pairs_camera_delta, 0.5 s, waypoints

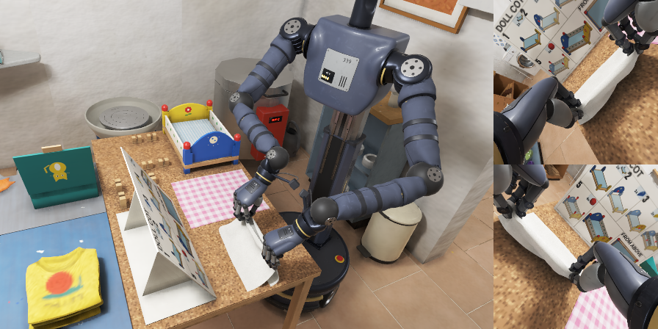R 1 175 1117, -13 81 58, -77 29 -57, 0, tips 14 36 123, 22 47 124, 4 54 124, -12 47 122, -27 49 109. L 73 270 996, -13 81 57, 98 0 21, 0, tips 15 -34 124, 22 -46 124, 4 -46 125, -13 -47 122, -28 -49 109. Base. Camera 859, 11 -81 -58

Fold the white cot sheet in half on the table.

R: position x=+65 y=+22 z=+56 rotation rx=-0.2 ry=+0.3 rz=-0.3 thumb thumb_x=+3 thumb_y=+16 thumb_z=-6 index index_x=-2 index_y=-11 index_z=-4 middle middle_x=+0 middle_y=-2 middle_z=+0 ring ring_x=+0 ring_y=+0 ring_z=+0 little little_x=+0 little_y=+0 little_z=+0 | L: position x=+64 y=+22 z=+56 rotation rx=+0.2 ry=+0.8 rz=-0.1 grip=+1 thumb thumb_x=+3 thumb_y=-18 thumb_z=-6 index index_x=-2 index_y=+9 index_z=-4 middle middle_x=+1 middle_y=+3 middle_z=-3 ring ring_x=+0 ring_y=+0 ring_z=+0 little little_x=+0 little_y=+0 little_z=+0 | base forward=+0 left=+0 turn_left=+0.0
